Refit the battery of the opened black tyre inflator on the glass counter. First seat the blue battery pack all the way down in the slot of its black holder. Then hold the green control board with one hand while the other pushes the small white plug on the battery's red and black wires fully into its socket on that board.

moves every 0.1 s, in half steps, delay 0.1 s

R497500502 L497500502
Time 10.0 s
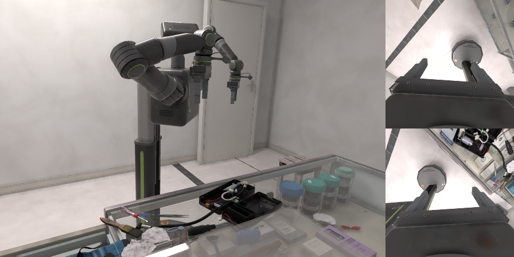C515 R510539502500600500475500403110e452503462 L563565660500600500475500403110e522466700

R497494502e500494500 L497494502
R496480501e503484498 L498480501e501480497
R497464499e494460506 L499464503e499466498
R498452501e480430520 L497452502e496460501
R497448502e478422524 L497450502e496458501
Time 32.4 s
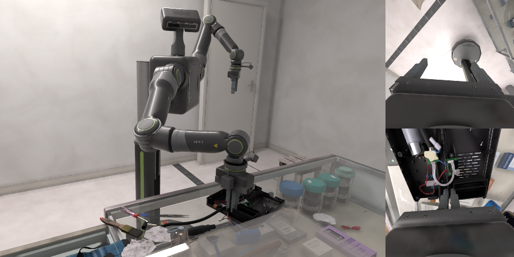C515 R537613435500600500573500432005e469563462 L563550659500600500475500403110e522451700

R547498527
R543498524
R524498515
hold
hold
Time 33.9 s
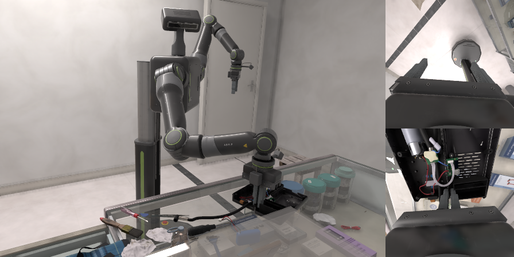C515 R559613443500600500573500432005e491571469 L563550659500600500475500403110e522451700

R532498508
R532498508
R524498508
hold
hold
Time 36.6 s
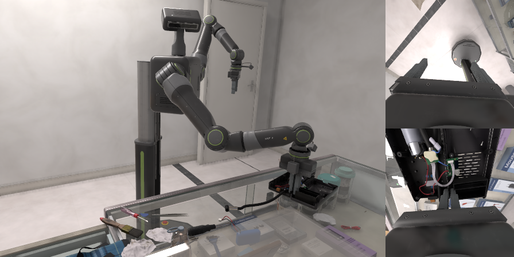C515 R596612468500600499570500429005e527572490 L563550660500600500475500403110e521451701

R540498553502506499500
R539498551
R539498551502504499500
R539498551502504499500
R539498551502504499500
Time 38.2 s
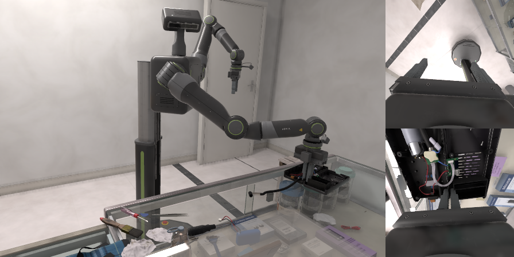C515 R617612494500600499563500423005e545566510 L563550660500600500475500403110e521451701

R488498532502510499500
R489498531502510499500
R489498531502510499500
R491498530502510499500
R491498530502510499500
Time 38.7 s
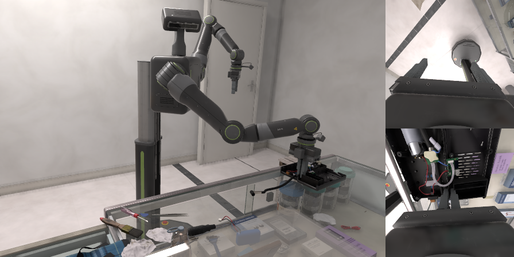C515 R614612503500600499555499417005e543571514 L563550660500600500475500403110e521451701

R492498517
R496498505502502499500
hold
hold
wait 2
R499498498
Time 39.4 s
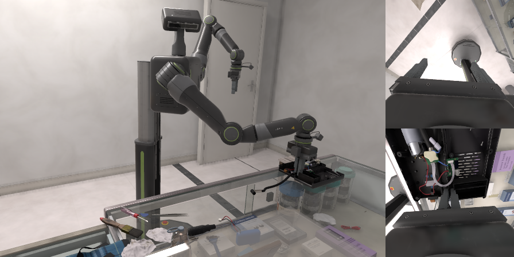C515 R613612507500600499551499414005e542573517 L563550660500600500475500403110e521451701

hold
R499498498
hold
hold
R499498498502500499510
R499498498502500499508
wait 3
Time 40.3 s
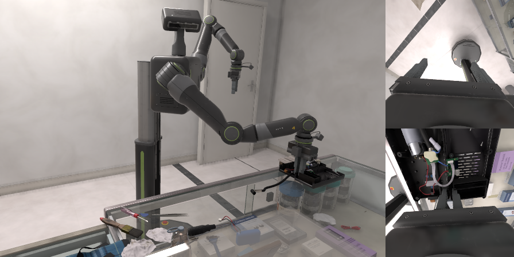C515 R614612506500600500551500414015e542573516 L563550660500600500475500403110e521451701

R496500501
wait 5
R497498499
R497496499
R497486499
R499472498
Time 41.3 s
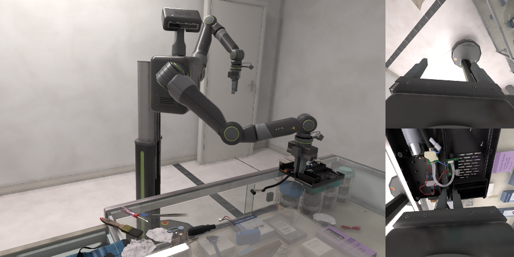C515 R614612506500600500551500414013e542573516 L563550660500600500475500403110e521451701

R504466495
R509468492496500498500
R528480488486500493500
R546492486478500488500
R556500487475500483500
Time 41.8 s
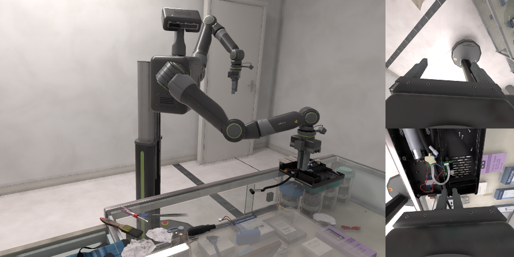C515 R617605505503600495551494414013e545569516 L563550660500600500475500403110e521451701

R562502485473500482500
R561502483472500483500
R558500486472498483500
R535500491482498488500
hold
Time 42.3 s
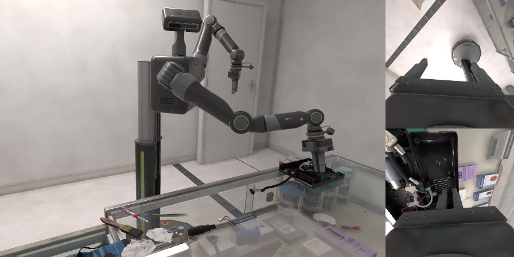C515 R635606501517594470548465420013e552562524 L563550660500600500475500403110e521451701

hold
hold
hold
hold
R494500499
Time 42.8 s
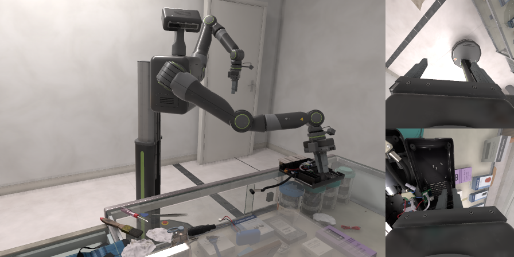C515 R636606500519593468548462421013e552562524 L563550660500600500475500403110e521451701

hold
hold
hold
R497514495
R494530492
R496530491
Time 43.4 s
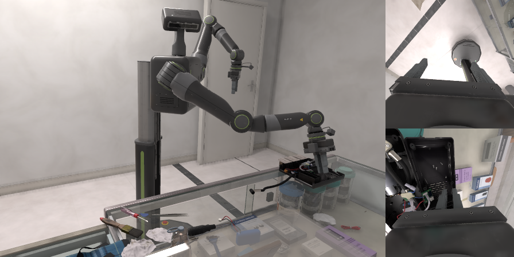C515 R636608500520593468548462421013e552562524 L563550660500600500475500403110e521451701

R498522489
R499512491
R501506490
R502500489
R501498490
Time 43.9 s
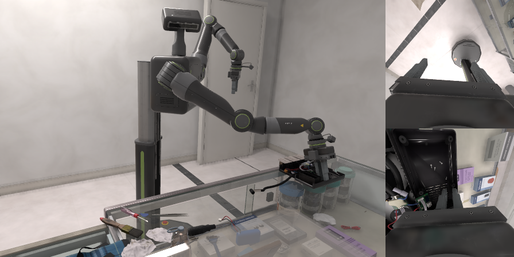C515 R637614498519593468548463421013e553560524 L563550660500600500475500403110e521451701

R500498493
R500498493
R498496497
R494490502
R488480508
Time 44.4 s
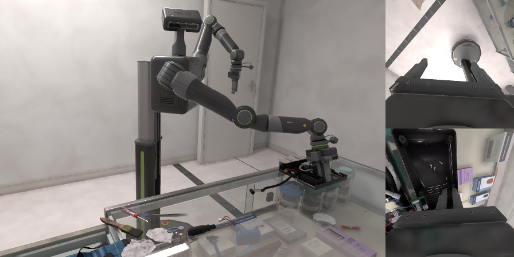C515 R638614496519593468548463421013e554557523 L563550660500600500475500403110e521451701

R486470514
R486464514
R487460513
R491474508
hold
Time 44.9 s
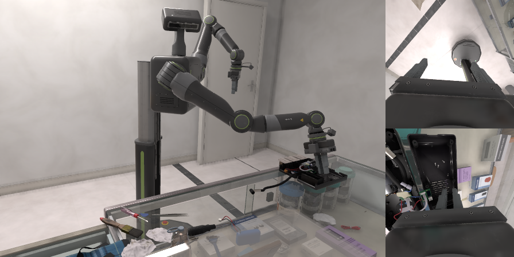C515 R636606499520593468548462421013e552562524 L563550660500600500475500403110e521451701

hold
hold
R494494499 L496494501
R494480499e504474499 L496480501e504480492
R496466498e506458501 L496466501e506462491
